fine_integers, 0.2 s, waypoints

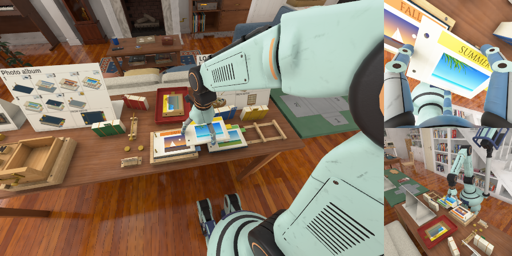R 359 104 950, -1 0 -100, -2 -100 0, 139, tips 0 -78 148, 66 37 147, -69 38 147. Base. Head -10 55. Camera 49 197 1421, 57 -10 -82, -17 -98 0
35862,10388,94984,31374,-346,-208,13907,0,-7795,14784,6628,3681,14674,-6904,3807,14711,0,0,0,-1748,9590

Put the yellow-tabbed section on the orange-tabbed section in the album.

35961,15562,94984,31474,-349,-212,12412,0,-7013,14972,5229,2985,14973,-5555,3154,15071,2,4,1,-1741,9590
